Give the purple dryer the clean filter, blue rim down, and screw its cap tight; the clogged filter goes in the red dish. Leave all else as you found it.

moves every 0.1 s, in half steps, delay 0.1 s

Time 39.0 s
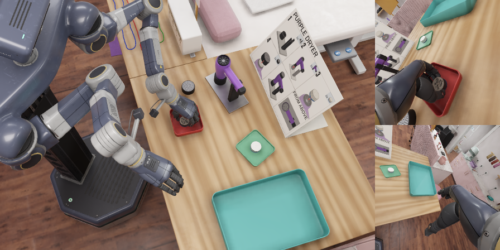C566 R481769330500600500594500466096t515488623i521606624m504606625r487607622l472604602e437757397 L497860413499600500407499537037t515479624i521428625m504427625r488433622l472430609e462787499

Lt501499500m500501500
Lt501500500i500499500m500499500r500499500l500499500
Lt500502500i500498500m500498500r500497500l500497500
Lt500503500i500496500m500496500r500496500l500496500
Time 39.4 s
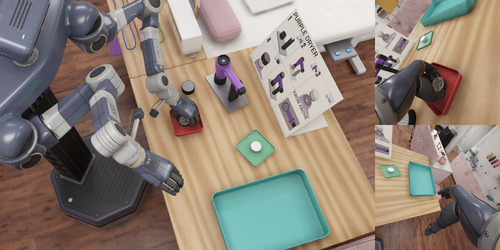C566 R481769330500600500594500466096t515488623i521606624m504606625r487607622l472604602e437757397 L497860413499600500407499537038t515480624i521427626m504427625r488432622l472430609e462787499

Lt500504500i500496500m500495500r500495500l500495500
L498496499t500507500i500493500m500494500r500489500l501491500
L498480499t500505500i500495500r500490500l500492500
L500462498l500493500
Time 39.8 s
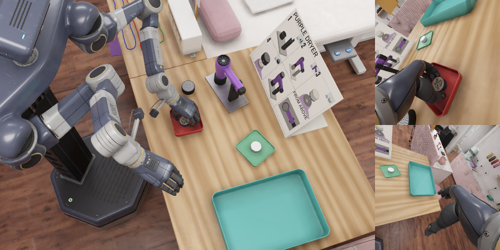C566 R481769330500600500594500466096t515488623i521606624m504606625r487607622l472604602e437757397 L497860413499600500407499537048t515485624i521422626m504421625r488425622l473423610e462787499

L515442492
L537432484
L575452469e551462466
L607482457e561476446
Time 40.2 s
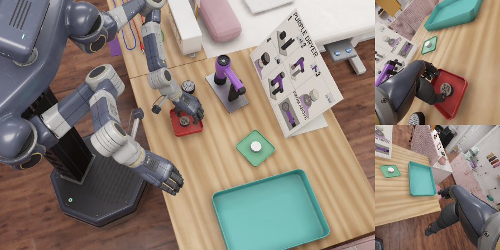C566 R480769330500600500594500466096t515488623i521606624m504606625r487607622l472604602e437757397 L502848412499600500407499537054t515488624i521419626m504419625r488419622l473416610e466781498

L622496451e561482433
L624498450e556486428
L622496451e551490423
L622496451e545494418
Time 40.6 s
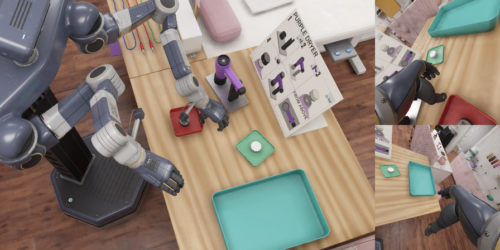C566 R481769329500600500594500465096t515488623i521606624m504606625r487607622l472604602e437757397 L527846402498600500407498537054t515488624i521419626m504419625r488418622l473416610e479776485

L624498452e541498409
L620500453e535504400
L609506458e526508399
L594512464
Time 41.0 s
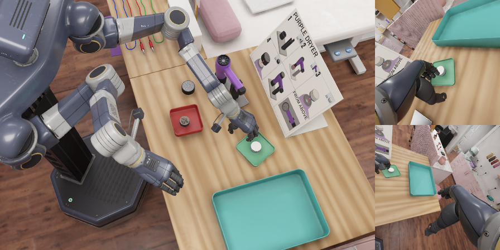C566 R481769330500600500594500466096t515488623i521606624m504606625r487607622l472604602e437757397 L555846391498600500407498537054t515488624i521419626m504419625r488418622l473416610e489775465

L563522478
L527534491
L504528501
L497512503
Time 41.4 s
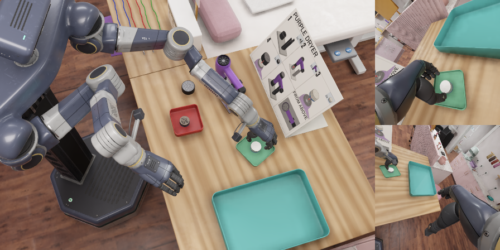C566 R481769329500600500594500465096t515488623i521606624m504606625r487607622l472604602e436757397 L570851385498600500407499537054t515488624i521419626m504419625r488418622l473416610e490779448

hold
hold
hold
hold
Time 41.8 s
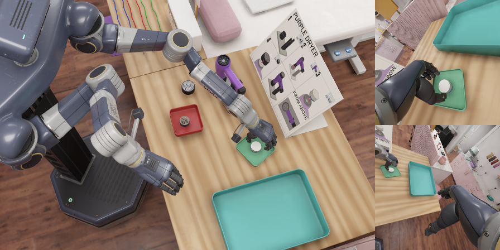C566 R480769330500600500594500466096t515488623i521606624m504606625r487607622l472604602e436757397 L570852386499600500407499537054t515488624i521419626m504419625r488418622l473416610e490780448

L496506499
L496514499
L496522499
L495524497
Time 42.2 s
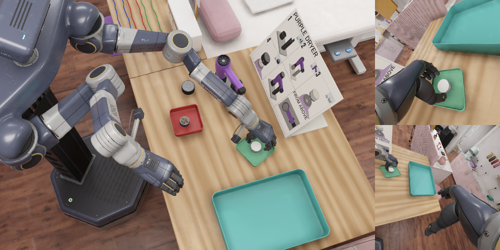C566 R481769330500600500594500466096t515488623i521606624m504606625r487607622l472604602e436757397 L569854386499600500407499537054t515488624i521419626m504419625r488418622l473416610e490781447

L495522497
L496518499
L496508501
L496500499
